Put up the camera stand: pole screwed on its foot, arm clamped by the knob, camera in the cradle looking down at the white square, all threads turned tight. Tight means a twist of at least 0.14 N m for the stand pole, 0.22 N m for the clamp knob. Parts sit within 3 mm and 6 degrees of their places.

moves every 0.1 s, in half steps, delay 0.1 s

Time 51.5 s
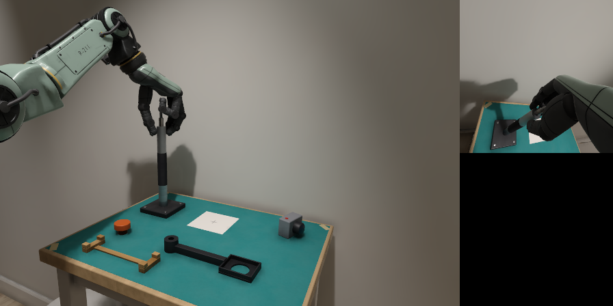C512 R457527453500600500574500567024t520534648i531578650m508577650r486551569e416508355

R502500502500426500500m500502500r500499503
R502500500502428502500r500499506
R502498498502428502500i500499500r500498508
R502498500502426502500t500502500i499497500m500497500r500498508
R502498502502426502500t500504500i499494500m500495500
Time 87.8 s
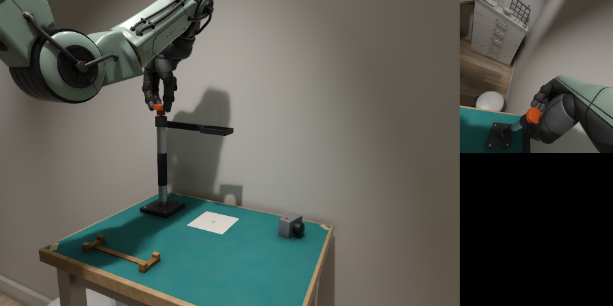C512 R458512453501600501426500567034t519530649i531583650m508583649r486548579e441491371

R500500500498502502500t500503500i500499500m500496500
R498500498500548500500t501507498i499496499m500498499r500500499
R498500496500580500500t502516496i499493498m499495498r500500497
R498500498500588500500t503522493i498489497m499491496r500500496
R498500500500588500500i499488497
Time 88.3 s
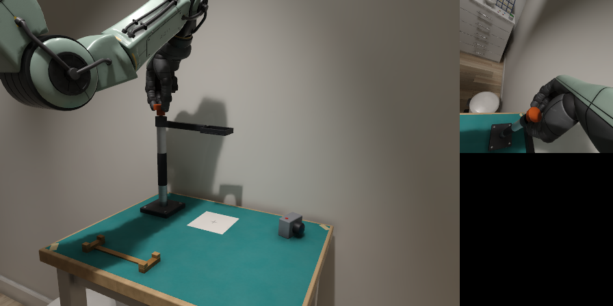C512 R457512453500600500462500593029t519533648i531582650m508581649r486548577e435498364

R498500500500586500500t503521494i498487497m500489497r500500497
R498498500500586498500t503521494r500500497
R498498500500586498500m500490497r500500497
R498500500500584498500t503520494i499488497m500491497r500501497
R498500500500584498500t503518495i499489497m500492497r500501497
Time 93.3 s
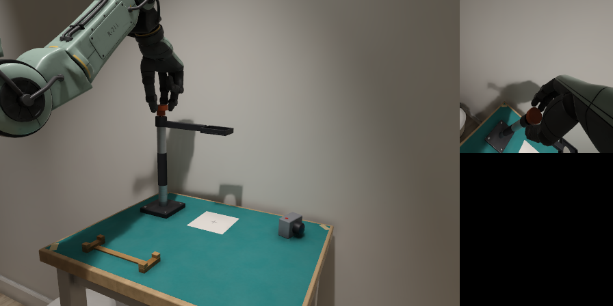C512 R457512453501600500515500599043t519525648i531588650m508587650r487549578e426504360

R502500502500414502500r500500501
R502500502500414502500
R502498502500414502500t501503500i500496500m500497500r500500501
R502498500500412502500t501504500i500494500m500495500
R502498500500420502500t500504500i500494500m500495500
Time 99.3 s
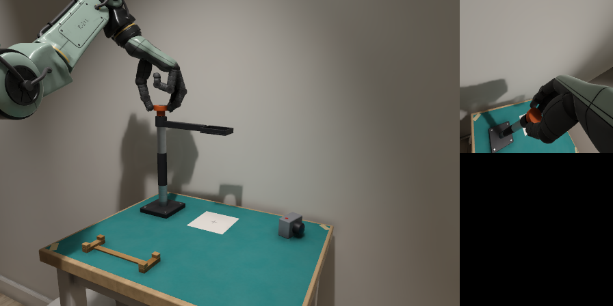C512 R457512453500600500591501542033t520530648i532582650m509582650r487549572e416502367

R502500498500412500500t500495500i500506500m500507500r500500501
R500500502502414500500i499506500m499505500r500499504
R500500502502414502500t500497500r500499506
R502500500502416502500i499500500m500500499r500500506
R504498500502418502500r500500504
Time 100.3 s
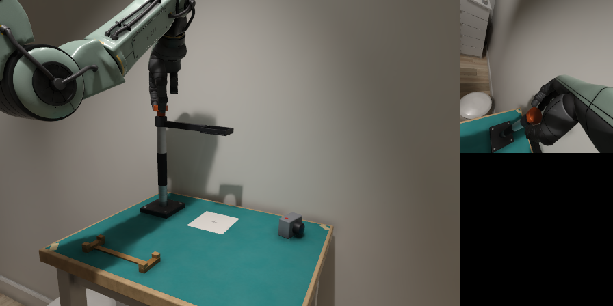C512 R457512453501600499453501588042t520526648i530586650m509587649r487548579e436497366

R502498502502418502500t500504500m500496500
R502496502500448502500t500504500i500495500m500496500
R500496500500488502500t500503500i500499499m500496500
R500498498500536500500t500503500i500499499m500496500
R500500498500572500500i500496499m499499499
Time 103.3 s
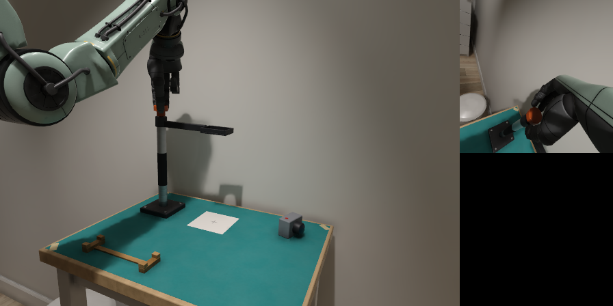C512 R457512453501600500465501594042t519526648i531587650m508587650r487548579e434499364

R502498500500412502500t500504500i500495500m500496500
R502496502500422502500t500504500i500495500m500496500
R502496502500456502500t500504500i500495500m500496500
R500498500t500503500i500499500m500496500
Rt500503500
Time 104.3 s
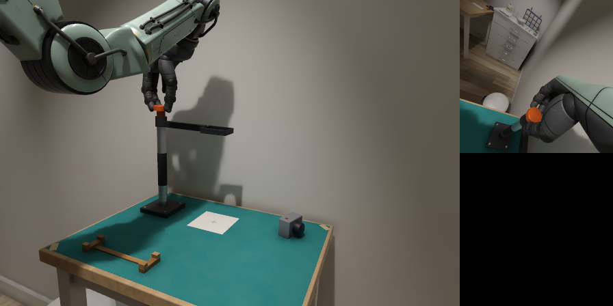C512 R458512453500600500433500574029t519532648i531581650m508580649r487548576e440493370

R498498498500586500500r500500497
R498500498500588500500t502514497i499491498m500494498r500500497
R498498498500586498500t502515496m500493497r500501497
R498498498500584498500r500501497
R498500500500582498500r500501497
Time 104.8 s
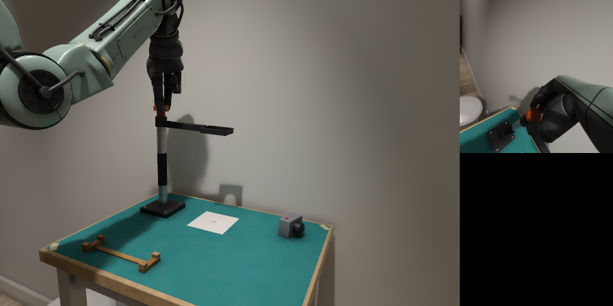C512 R457512453499600500509501600029t519533648i531581650m508580649r487549571e427503360

R498498500500582498500t503514497m500494498r500501497
R498498500500582498500
R498498500500584498500
R498498500498584498500t503513497r500502499
R498498502498586498500t502509498i499494499m500496499r500501499
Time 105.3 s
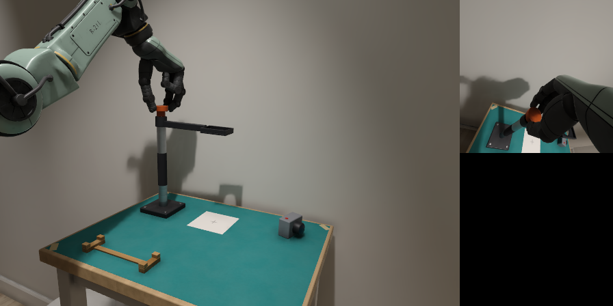C512 R457512453499600500577501564029t519533648i531581650m508580649r487551568e418504362

R498498502498588498500t500502500i500498500m500499500r500499500
R498498502498586498500t499500500i500501500m500501500r500499501
R500484502498556498500t500499500
R500468500498516500500i500501500m500501500
R502472498500486500500t501499500i500501500m500501500
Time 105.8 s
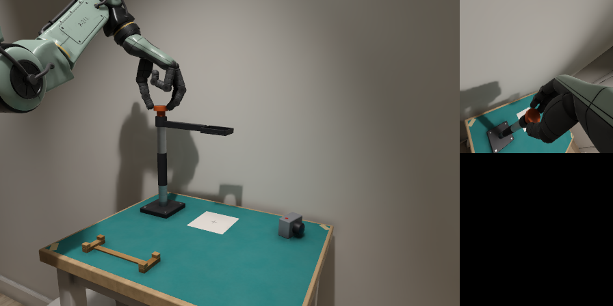C512 R457509453500600500599500511032t519531649i532582650m508581649r487550569e414497374

R506488496500472500500t500497500i500504500m500504500r500499503
R510496494498466500500t500493500i499507500m500507500r500499506
R514498494498464500500r500498507
R516500494500464502500r500499507
R518500491500464502500
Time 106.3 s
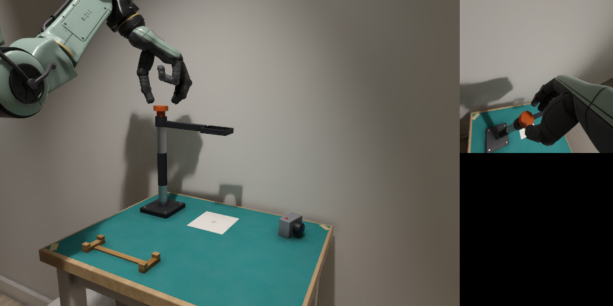C512 R460507452500600499591501541045t519524649i531589651m508588650r487548576e417500369

R522498489500466500500r500500503
R524500489502466500500
R526504489502466500500r500500501
R528506489500466500500
R530512487500464502500i500499499
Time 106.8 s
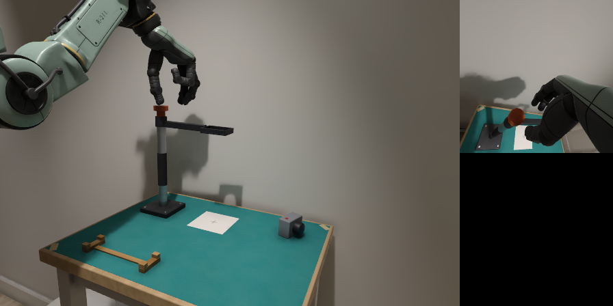C512 R467508449500600499572501569046t519524648i531589651m508589650r487548579e423503362

R532516487500464502500
R534520487502466500500
R532526489502466500500
R530532491502466500500
R526538495502466500500
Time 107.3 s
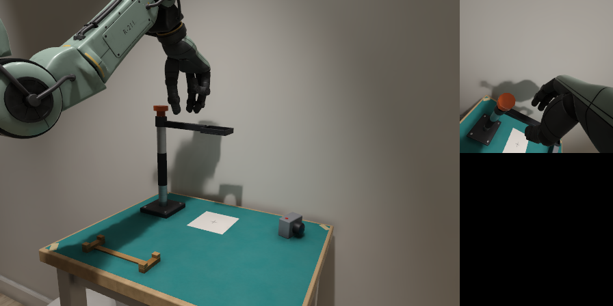C512 R475514446500600500544500590045t519524648i531588650m508589650r487548579e429505356

R518544497500472500500
R508546496500482500500
R500530494502490500500
R496510490
R494500488
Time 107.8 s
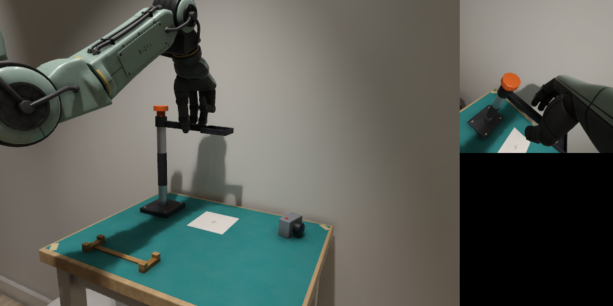C512 R478523444500600500529500596045t519524648i531588650m508589650r487548579e430506352

R494500488
R496500490
R498500494
R498500496
hold
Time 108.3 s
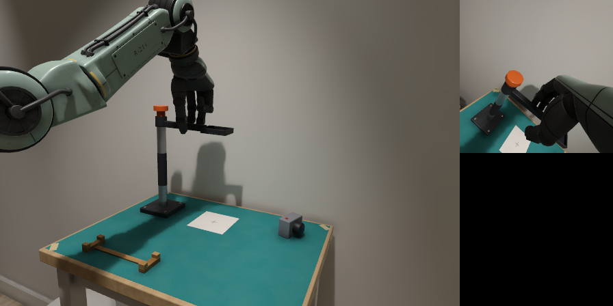C512 R477523442500600500529500596045t519524648i531588650m508589650r487548579e429507350

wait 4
R498500498
hold
hold
hold
R500500498
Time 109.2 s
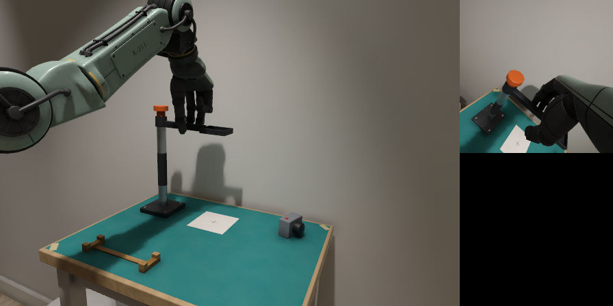C512 R476523441500600500529500596045t519524648i531588650m508589650r487548579e429508350

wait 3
R500494502
R502486506500498500500t500501500m500499500
R500472508500488500500t501502500
R496462506500478500500t501508499i500497500m500496499r500500498
R490460508500470502500t500501500i500498500m500499500r500500501
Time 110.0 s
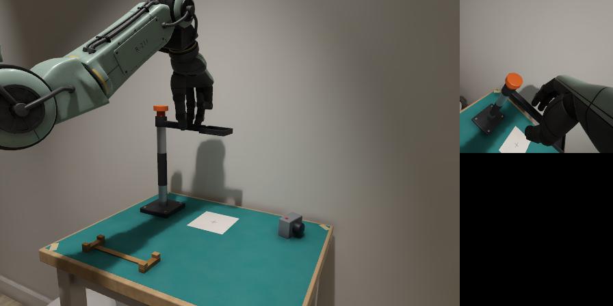C512 R476518442500600500523500597044t519525648i531588650m508588650r487548579e432505353

R486462512502466502500t500505500i500498500m500498500r500500499
R482466513502466502500t500497501i500500501m500501501r500500501
R478470515500466502500
R474476515500464502500i500501500
R472480515500464502500
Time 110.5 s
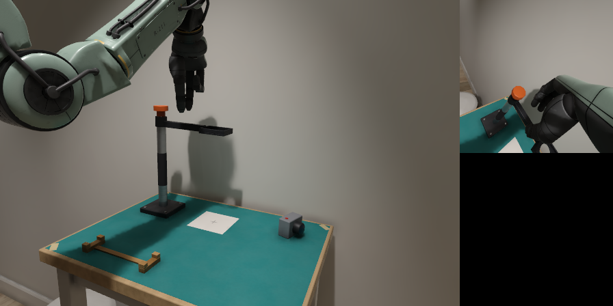C512 R471509446499600501491499600041t520527649i531586650m508587650r487548579e438500360

R472484517500464500500
R472490517500464500500
R470496517500466500500
R470498515500466500500
R472502513500464500500
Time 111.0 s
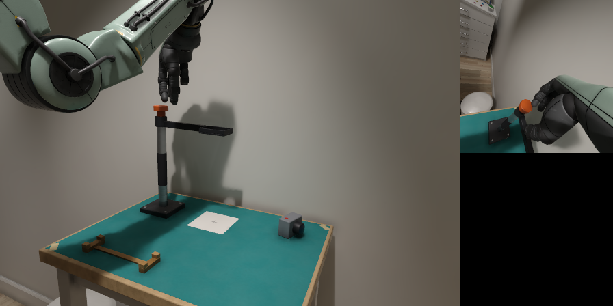C512 R463506451499600500457499590042t520526649i531587650m508587650r487548579e440495367

R476504513500464500500
R482506509500466500500
R486508508500468498500t500503500i500499500m500498500
R492520504500478498500t500506500i500496500m500495500
R498532500500490500500m500495500
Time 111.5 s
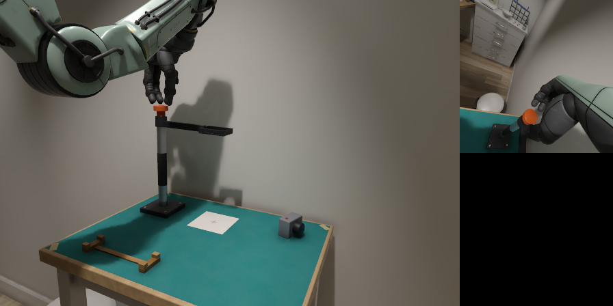C512 R457508453500600500431500572040t520527649i531586650m508586650r487548579e441491371

R500522498t500505500i500495500m500495500
R500506500500506500500t500500499i500495500m500496500
R500502500500540500500t500505499i500499500m500498499
R500504498500574500500t501515496i499495498m500494497r500500497
R500502498500586500500t502524493i499492497m499491496r500500496
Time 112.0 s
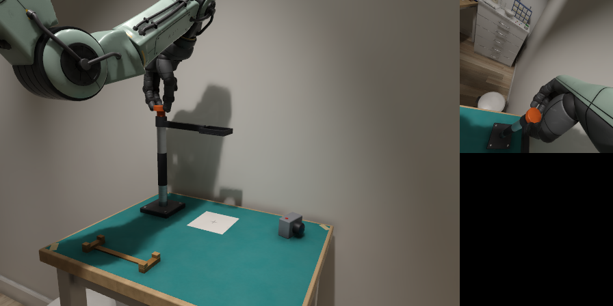C512 R457512453500600499445500583031t519531649i531582650m508581650r487548579e437497366

R498500498500586498500i499491498m499490497
R498500500500586498500t503522494i499490498m499489497r500500497
R500500502502584498500t503522494i498489498m500488496r500500497
R500500500500584498500m500489496r500500497
R498500500500584500500t503521494i498491498m500490497r500501497
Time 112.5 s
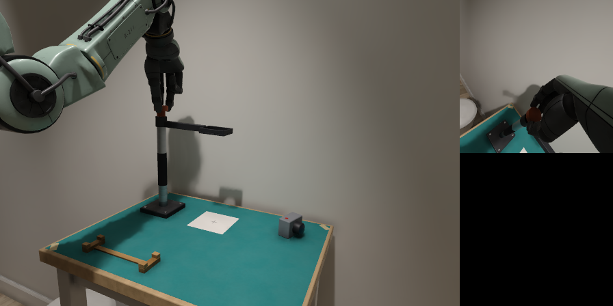C512 R457512453500600500522500597028t519533648i531581650m508580650r487549574e424505359

R500500502500582498500t502518495i499492498m500492497r500501497
R500500502500584498500t502516496i499493498r500501497
R500502502500586498500t502515496i499494498m500493497r500501497
R500502502498586498500t501508498i499497499m500496499r500500499
R500500502498588500500t500501500i500499500m500499500r500500502
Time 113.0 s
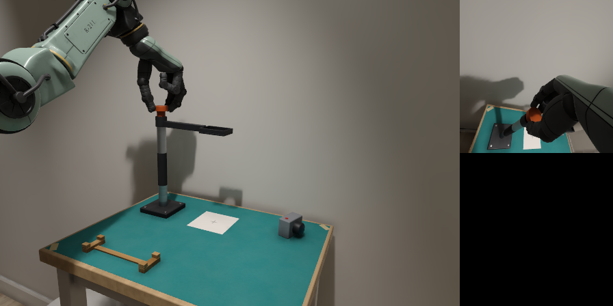C512 R457512453499600500586500551029t520533648i531582649m508581649r487550569e416502366

R500500502498568498500t500499500i500500501m500501500
R500500500498500498500i500501500
R500500498500438500500t501500500m500501500
R502500496500416500500i500502500m500501500
R502498498500412500500t500496500i500505500m500505500
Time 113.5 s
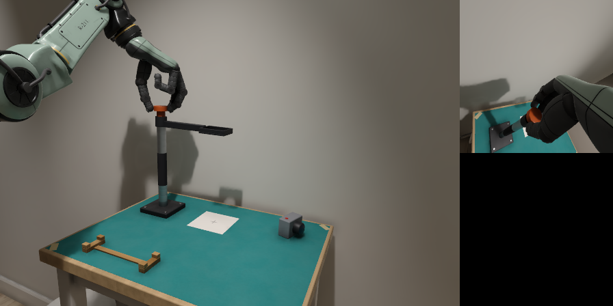C512 R457512453500600499588500547033t520531649i531583650m508582650r487550571e416503364

R502500500502414502500t500494500i500505500r500499504
R502500502502416502500t500495500i500503500m500503500r500499506
R502500500502416500500i499500500r500499506
R502498500502418500500i500499500r500500504
R502498500500418502500
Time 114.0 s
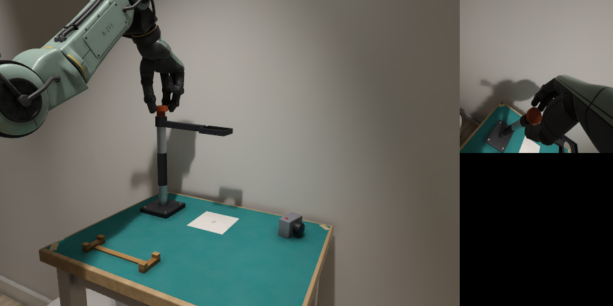C512 R457512453501600500527500596043t520525649i530588650m508587650r487549577e425504359

R502500500500416502500r500500502
R502500502500414502500
R502498502500414502500t500502500i500498500m500498500
R502498502500412502500t500505500i500495500m500495500
R500498500500414502500
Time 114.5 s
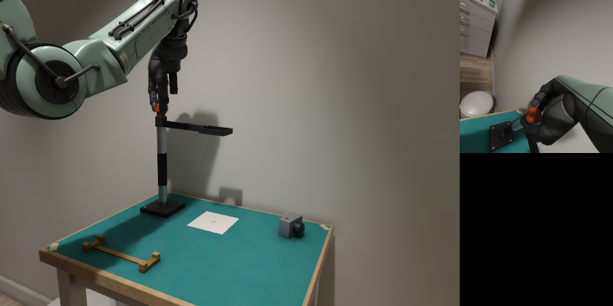C512 R457512453501600500448501586041t520526649i531586650m508586650r487549580e438495368

R500496500500442502500t500504500i500495500m500495500
R500498500500480502500t500504500i500496500m500496500
R500498500500528502500t500502500i500499500m500499500
R500500498500568500500t500512497i499494498m500495498r500500497
R500500496500584500500t502522494i498490497m500491496r500500496
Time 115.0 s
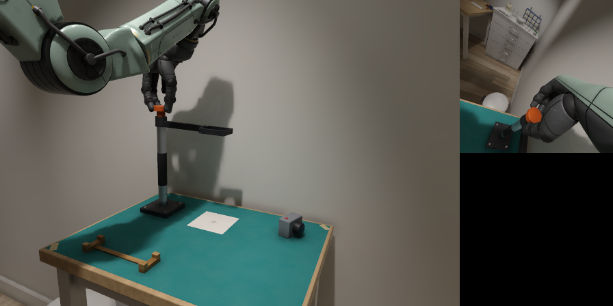C512 R457512453500600500434500575032t520530649i531582650m508581650r487549580e438495368

R498500498500586500500i498489497m500490496
R498500500500586500500t503521494i499488497m499488496r500500497
R498498500500584498500t503520494m499489496r500500497
R500498500500582498500t503519495i499489498r500500497
R500500500500582498500i498490498m500490497r500500497
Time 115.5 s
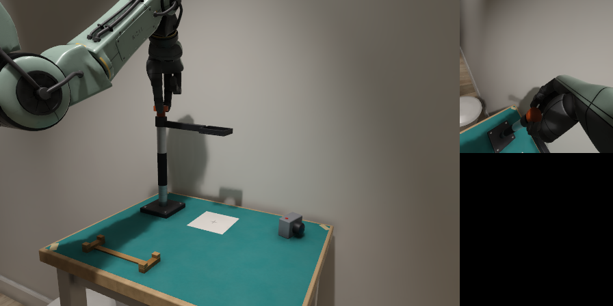C512 R457512453499600500510500599028t519533648i532580650m508580649r487549574e426504359

R498498500500582498500t503518495r500501497
R498500500500582498500t503517496i498491498m500492498r500501497
R498500500498584498500t502515496r500501497
R498500500498586500500t502512497i499493498m500494498
R498500502498586500500t500505499i499497499m500497499r500500499
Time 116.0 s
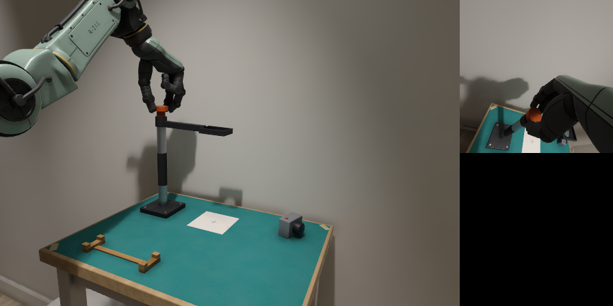C512 R457512453499600500579500562029t520532648i531581650m508580650r487550569e417504364

R500500502498588498500t499500500i500499500m500500499r500500502
R500500502498554498500i500501500m500501500
R498500500498482500500t501500500m500501500
R500500498498430500500t501500500i500502500m500501500
R502500496500414500500t501498500i500502500m500502500
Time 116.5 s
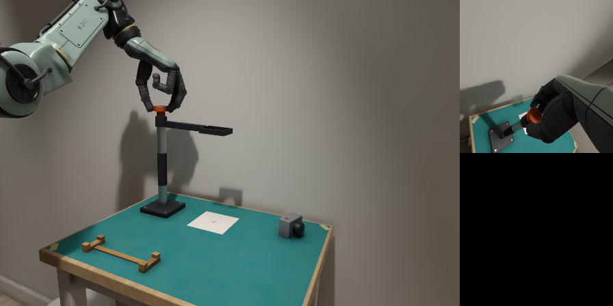C512 R457513453500600500594500535033t520530649i531582650m508582650r487550571e415502366

R502500498500412502500t500495500i500505500m500505500r500499501
R500500500500414502500t500495500r500499505
R500500502502416500500t500497500i500502500r500499506
R502500500502418500500r500499506
R502500500500418502500r500500504
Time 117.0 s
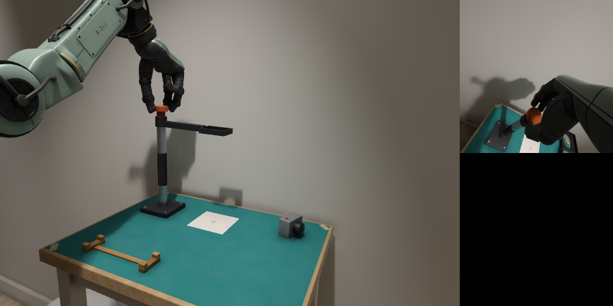C512 R457512453501600499539500592042t520526649i531587650m508587650r487549576e423505359

R502500500500416502500
R502500500500416502500
R502500502500416502500r500500501
R502498502500414502500t500503500i500496500m500497500
R502498500500412502500t500505500i500494500m500495500
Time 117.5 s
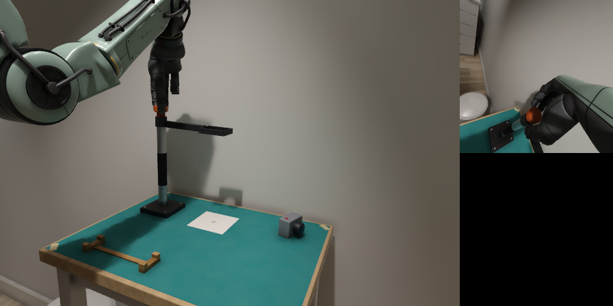C512 R457513453501600500461501592042t520525649i531586650m508587650r487549579e436497366

R500498500500416502500t500505500i500494500m500495500
R500498500500448502500t500504500i500496500m500495500
R500498500500482502500t500499500i499498500m500499500
Rt500508498i499494498m500496498r500500498
Rt501516496i499491497m500494497r500500496
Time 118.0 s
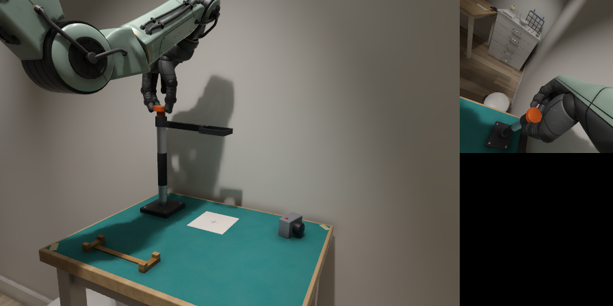C512 R457512453500600500422500563033t520530649i531582651m508581650r487549580e442490372

Rt501516496i499491497m500493497
Rt501517496i499490498m500492498r500500496
R500498500500520500500m500492497r500500497
R500498500500558500500t502519495i498488497m499491497r500500497
R500498498500582500500t502517495i498489497r500501497
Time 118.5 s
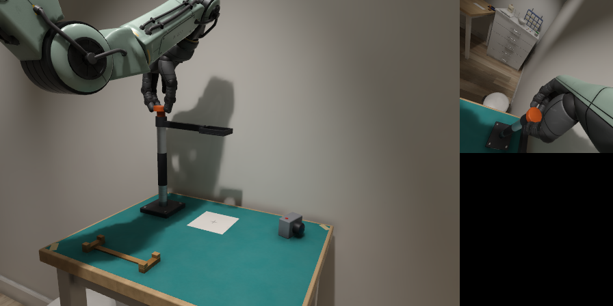C512 R457512453500600500431500572029t519532648i532580650m508580649r487549574e439494369

R500500498500586500500r500501497
R500500500500586500500
R500498500500584498500t502516496i498490497m500492497r500501497
R500498498500582498500r500501497
R500500498500582500500m500493498
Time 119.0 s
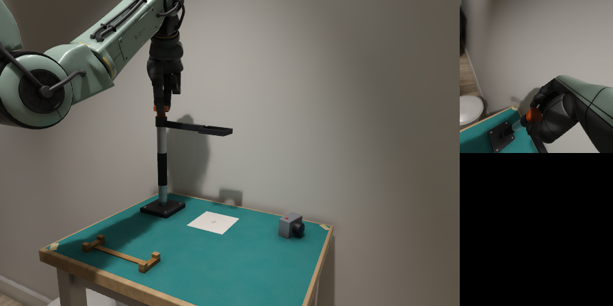C512 R457512453500600500506500600029t519532648i531580650m508580649r487550569e426504359

R500498500500582500500i499490498r500501498
R500498500500582498500
R498500500498582498500
R498500500498584498500t502515497
R500500500498586498500t501508499i499495499m500496499
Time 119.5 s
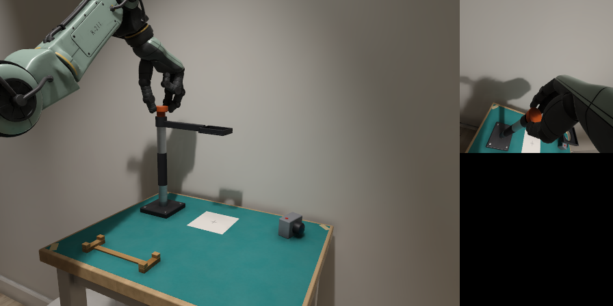C512 R457513453499600500575500566029t519532648i531580650m508580650r487551567e417504363

R500500500498588500500t500501500i500499500m500499500
R500500500498572500500t500500499i500501500m500501500
R500500500498506498500t500500499i500501500
R500500498500440500500t501500500i500501500m500501500
R502498496500414500500t500499500i500501500m500501500
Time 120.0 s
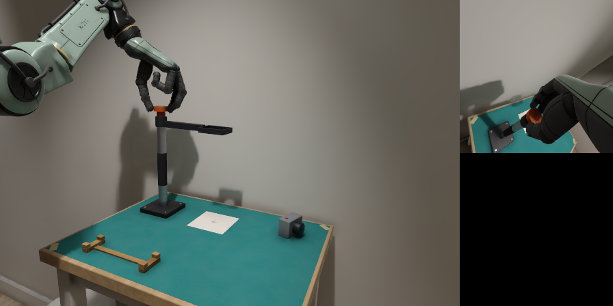C512 R457513454500600499595500530032t519530648i531581650m508582650r487551567e415502367

R502498496500412500500t500496500i500505500m500505500
R500500500502414502500t500495500i499506499r500498506
R500502502502414502500t500497500i499506499
R502500502502416500500i499502500r500499506
R502498500502418502500i500499500r500499507
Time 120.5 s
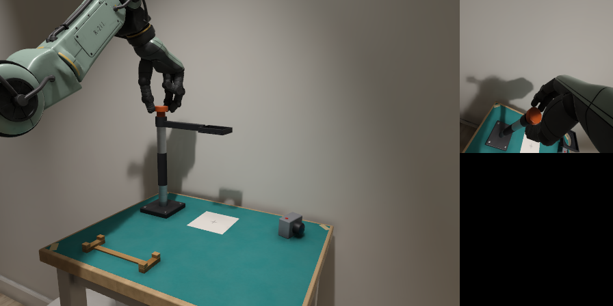C512 R457513453500600499543501590043t519526648i531588650m508587650r487549572e423505359

R502498498502416502500r500499506
R502500500502416502500r500499505
R502498502500414502500
R502498502500414502500i500499500m500498500
R502498502500412502500t500504500i500495500m500495500
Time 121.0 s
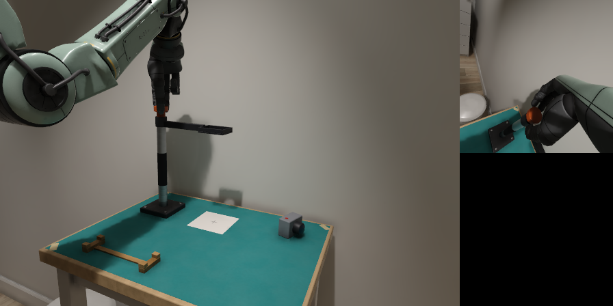C512 R457513453501600499465501594042t519526648i531587650m508587650r487548579e435498365

R502498500502412502500
R502496500502438502500i500495500m500495500
R500498500500474502500t500503501i500499500m500496500
R498498500500522500500i499500500m500499500
R498498498500566500500t500504500
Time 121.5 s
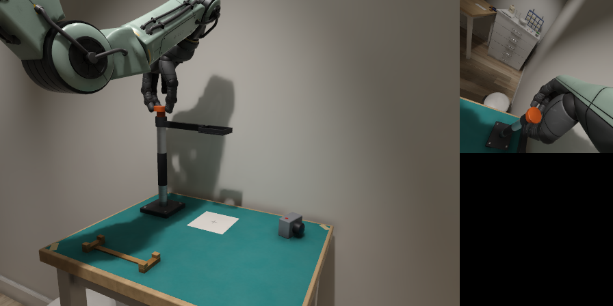C512 R458513454500600500424500565033t519530649i531583650m508581650r487548580e441492371

R500500496500586500500t501506498i500496499m500496498r500500499
R500500498500588500500t502515496i500491498m500491497r500500497
R498500500500586500500t503520494i499488497m500487495r500500496
R498500500502584498500
R498500498502584498500i498489497r500500497
